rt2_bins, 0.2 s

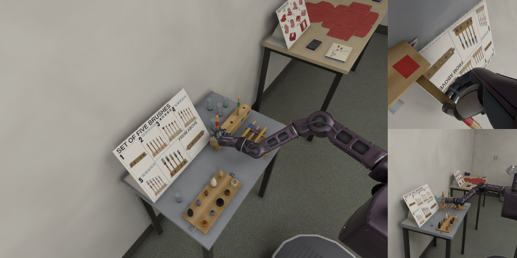R 720 -10 120, 93 -37 1, 37 93 -2, 10, tips 12 28 104, 20 51 105, 5 51 104, -8 36 47, -19 36 43. Base. Camera 212 546 1058, 49 -40 -77, -69 -72 -7

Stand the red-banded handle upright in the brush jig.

0 128 128 126 128 128 128 230 127 119 130 129 133 129 129 133 130 128 128 128 128 128 128 128 128 128
